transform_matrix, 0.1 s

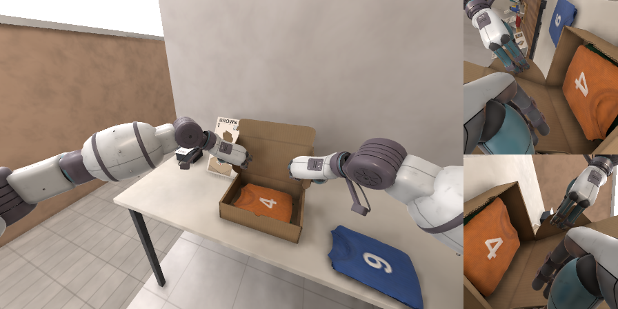R 782 -69 187, 71 -6 -70, 12 99 4, 26, tips 20 22 154, 30 70 155, 6 68 155. L 807 164 184, 71 -7 -70, 6 100 -4, 25, tips 20 -23 153, 30 -71 155, 5 -66 155. Base. Head 17 29. Camera 242 26 548, 84 25 -49, 29 -96 0
right matrix: -0.695 0.123 0.709 0.782 0.116 0.992 -0.058 -0.069 -0.710 0.042 -0.703 0.187; gripper: 0.026; thumb: 0.020 0.022 0.154; index: 0.030 0.070 0.155; middle: 0.006 0.068 0.155
left matrix: -0.704 0.062 0.708 0.807 0.019 0.997 -0.069 0.164 -0.710 -0.035 -0.703 0.184; gripper: 0.025; thumb: 0.020 -0.023 0.153; index: 0.030 -0.071 0.155; middle: 0.005 -0.066 0.155
base: 0.000 0.000 0.000
head: 0.291 0.510

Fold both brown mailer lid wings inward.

right matrix: -0.695 0.123 0.708 0.783 0.117 0.991 -0.057 -0.068 -0.709 0.043 -0.704 0.186; gripper: 0.019; thumb: 0.021 0.027 0.153; index: 0.030 0.066 0.155; middle: 0.006 0.065 0.155
left matrix: -0.704 0.062 0.707 0.807 0.018 0.997 -0.070 0.163 -0.710 -0.037 -0.703 0.184; gripper: 0.020; thumb: 0.022 -0.025 0.153; index: 0.030 -0.065 0.155; middle: 0.005 -0.065 0.155
